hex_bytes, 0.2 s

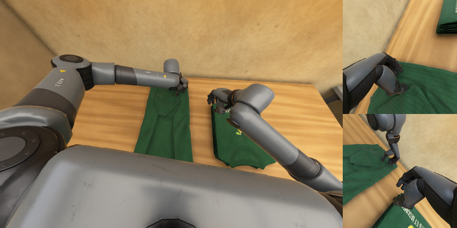R 202 468 293, -1 100 0, -23 0 97, 31, tips 17 23 123, 26 70 124, 6 71 124, -15 70 121. L 55 577 464, -14 98 -15, -65 -21 -73, 35, tips 17 -21 124, 26 -72 124, 6 -73 125, -15 -73 121. Base. Head 9 62. Camera 642, 0 88 47, 100 0 0

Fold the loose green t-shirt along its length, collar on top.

800800800800800800AE18008008008008008008008008008008008007FC82A7848467F7813A16800800800800800800800800800800800800800800800800800
